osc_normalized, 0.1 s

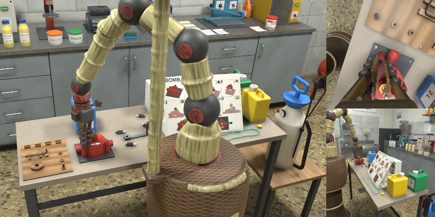R 387 371 84, 0 0 -100, 89 46 0, 15. Base. Camera -930 528 1012, 81 -32 -50, -33 -94 6

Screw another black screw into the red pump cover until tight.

[0.005, 0.008, -0.002, 0.001, 0.002, 0.353, 0.78, 0.000, 0.000, 0.000]
